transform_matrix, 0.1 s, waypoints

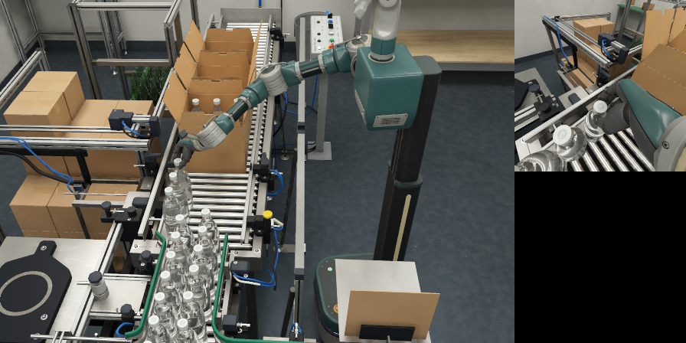R 744 -73 224, 45 20 -87, 40 -92 0, 17, tips 13 34 123, 22 66 125, 4 67 125, -13 62 122, -28 64 109. Base. Camera 522 1422 1436, -3 -76 -65, -100 7 -3
matrix: 0.801 0.396 0.449 0.744 0.344 -0.918 0.196 -0.073 0.490 -0.003 -0.872 0.224; gripper: 0.017; thumb: 0.013 0.034 0.123; index: 0.022 0.066 0.125; middle: 0.004 0.067 0.125; ring: -0.013 0.062 0.122; little: -0.028 0.064 0.109
base: 0.000 0.000 0.000

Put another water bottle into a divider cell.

matrix: 0.799 0.399 0.450 0.745 0.351 -0.917 0.191 -0.072 0.489 0.005 -0.872 0.243; gripper: 0.003; thumb: 0.020 0.064 0.109; index: 0.020 0.044 0.117; middle: 0.005 0.056 0.121; ring: -0.013 0.063 0.122
base: 0.000 0.000 0.001
